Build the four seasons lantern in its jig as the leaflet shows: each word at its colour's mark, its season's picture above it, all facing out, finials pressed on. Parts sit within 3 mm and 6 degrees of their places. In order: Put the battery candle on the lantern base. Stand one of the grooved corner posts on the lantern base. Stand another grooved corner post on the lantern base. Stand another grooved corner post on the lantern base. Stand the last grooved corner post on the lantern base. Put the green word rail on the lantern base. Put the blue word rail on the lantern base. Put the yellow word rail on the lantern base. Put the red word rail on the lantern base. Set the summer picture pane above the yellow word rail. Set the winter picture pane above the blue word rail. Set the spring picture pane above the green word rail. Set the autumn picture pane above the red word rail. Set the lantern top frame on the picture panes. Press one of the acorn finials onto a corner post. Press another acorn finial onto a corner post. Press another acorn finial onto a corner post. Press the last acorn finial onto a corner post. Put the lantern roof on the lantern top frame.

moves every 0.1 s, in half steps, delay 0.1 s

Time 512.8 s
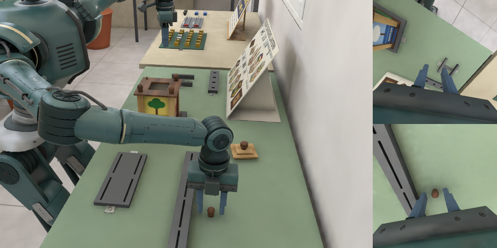C530 R514648407500600500599500490040e443576390 L478600580500600500483500598033e426560633

hold
R500500500500500500460
hold
hold
hold
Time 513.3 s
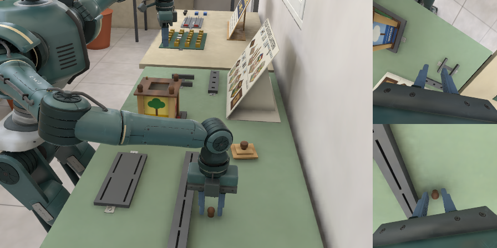C530 R514649407500600500599500490027e443576390 L478600580500600500483500598033e426560633

hold
hold
R500498500
R500488500
R499474502
R495452514e496472493
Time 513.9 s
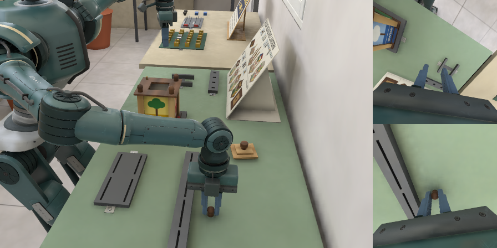C530 R514648407500600500599500490017e443576390 L478600580500600500483500598033e426560633

R491436529500498500500
R479434555500496500500
R468444578500494500500
R461454592500494500500
R460462598500494502500
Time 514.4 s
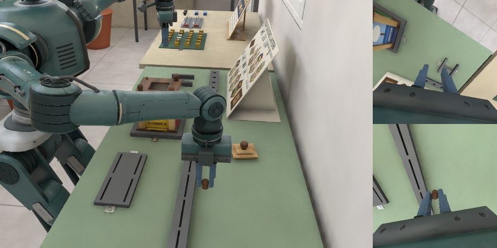C530 R510633418500600500600500493017e441568388 L478600580500600500483500598033e426560633

R459464601502494501500
R459464601502494501500e517478518
R459464601500494502500e523476525
R459464601500494502500e526476531
R459464601500494500500e530476538
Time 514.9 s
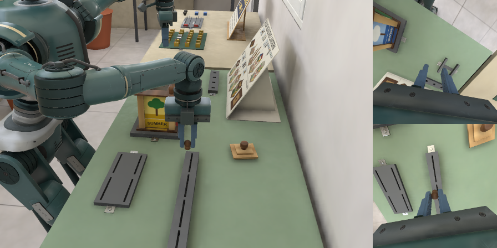C530 R498623445500600500600500498017e445562393 L478600580500600500483500598033e426560633

R459464601502494500500e531476542
R459464601502494500500e532474548
R459464601500492502500e534474555
R460464598500492502500e534474562
R460464598500494500500e531474567
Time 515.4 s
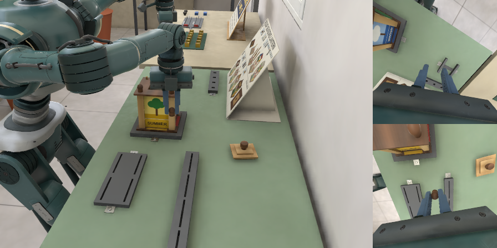C530 R488614469500600499600500504017e454555405 L478600580500600500483500598033e426560633

R459464599500494500500e528472571
R459464601502494500500e525472576
R461464600502494501500
R460464598500494502500
R460464596500494500500
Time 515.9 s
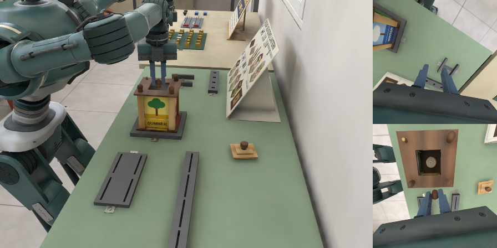C530 R476603498500600499599500510017e461548425 L478600580500600500483500598033e426560633

R462470596500494500500
R464490589502494500500
R469512576502494500500
R480530546
R491540521
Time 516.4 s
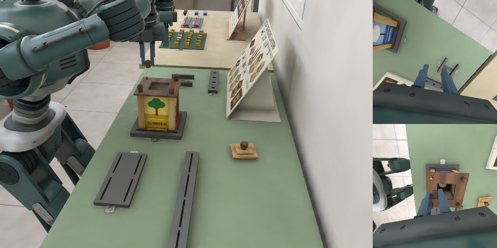C530 R466599522500600499599500516017e463544448 L478600580500600500483500598033e426561633

R497532505
R500520500
R502510500
R500506500
R500504500
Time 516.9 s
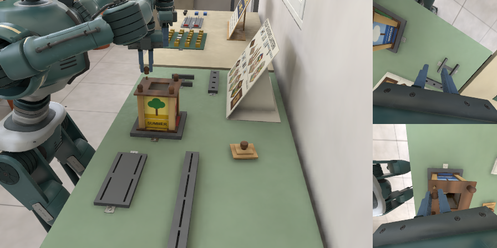C530 R465606525500600499599500516017e464548450 L478600580500600500483500598033e426561633

hold
hold
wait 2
R499506504
R496512509
R498516509
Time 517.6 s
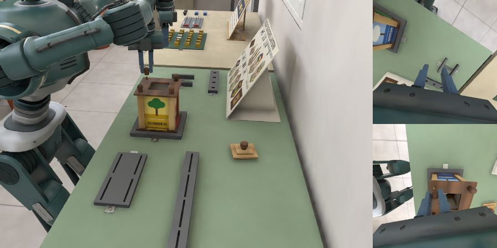C530 R465607526500600500599500516017e464548451 L478600580500600500483500598033e426561633

R499516504
R500514500
R500510500
hold
hold
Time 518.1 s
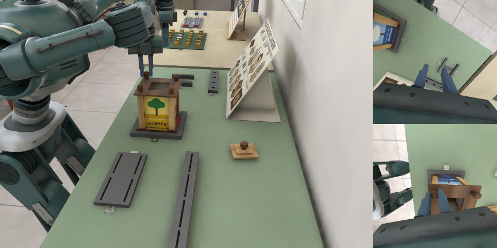C530 R464611527500600499599500516017e464550452 L478600580500600500483500598033e426561633

hold
R500506500
R500514500
R500518500
R500522498
R500522498
